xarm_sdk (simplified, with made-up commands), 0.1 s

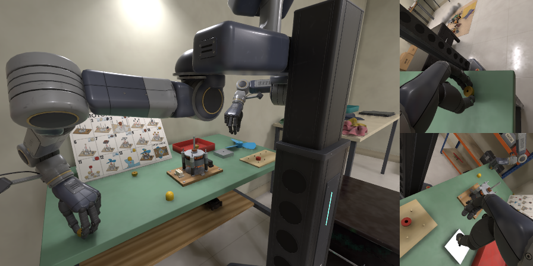R 319 -193 152, 0 0 -100, -34 94 0, 40, tips 15 19 124, 24 74 125, 6 74 125, -10 41 66, -21 39 59. L 211 507 17, 1 0 -100, 81 58 0, 18, tips 15 -29 124, 24 -62 126, 7 -62 125, -9 -40 64, -21 -39 58. Base. Camera -312 503 388, 78 -58 -26, -60 -80 -2
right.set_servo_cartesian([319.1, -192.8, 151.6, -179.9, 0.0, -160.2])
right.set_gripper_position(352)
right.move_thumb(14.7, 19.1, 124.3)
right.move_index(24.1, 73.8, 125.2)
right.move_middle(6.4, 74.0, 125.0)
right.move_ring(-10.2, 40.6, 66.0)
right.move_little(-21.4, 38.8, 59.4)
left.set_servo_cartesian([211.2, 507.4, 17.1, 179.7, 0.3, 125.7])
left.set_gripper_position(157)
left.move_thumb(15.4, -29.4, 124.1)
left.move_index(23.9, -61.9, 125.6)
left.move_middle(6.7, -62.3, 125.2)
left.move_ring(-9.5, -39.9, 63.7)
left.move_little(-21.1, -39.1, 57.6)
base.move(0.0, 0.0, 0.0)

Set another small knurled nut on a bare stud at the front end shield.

right.set_servo_cartesian([319.0, -192.8, 151.7, -179.9, 0.0, -160.2])
right.set_gripper_position(349)
right.move_thumb(14.8, 19.1, 124.3)
right.move_middle(6.4, 74.1, 125.0)
right.move_ring(-10.3, 40.5, 65.1)
right.move_little(-20.6, 39.0, 59.6)
left.set_servo_cartesian([211.4, 505.2, 40.3, 179.7, 0.3, 125.7])
left.set_gripper_position(24)
left.move_thumb(16.1, -40.9, 120.8)
left.move_index(22.9, -55.9, 123.6)
left.move_middle(6.5, -56.4, 122.6)
left.move_ring(-9.5, -39.9, 60.7)
left.move_little(-20.1, -40.1, 54.6)
